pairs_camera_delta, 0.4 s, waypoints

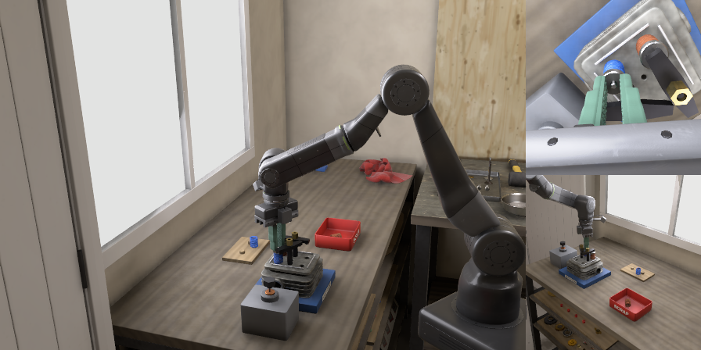R 39 186 1471, 3 95 32, 80 -22 56, 13. Base. Camera 785, -4 -95 -31

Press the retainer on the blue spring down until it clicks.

position x=+0 y=-1 z=-1 rotation rx=-0.2 ry=+0.1 rz=-0.3 grip=+20 | base forward=+0 left=+0 turn_left=+0.0
